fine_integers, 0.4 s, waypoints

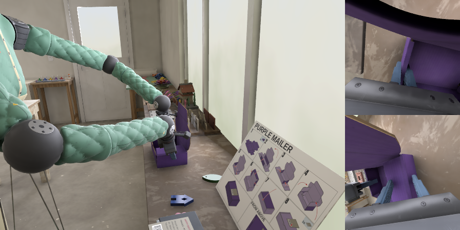R 801 36 70, 16 57 -81, 13 -82 -55, 51. L 763 248 37, 0 0 -100, 15 -99 0, 9. Base. Camera 779 -999 560, 3 96 -29, 100 -4 -4
80131,3571,6979,-25257,-1042,-2577,5063,76311,24770,3705,31288,2394,18,900,0,0,0

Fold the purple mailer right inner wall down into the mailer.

80789,3929,6010,-26859,-834,-6822,4283,76277,24798,3143,31292,2367,6,647,2,2,-4
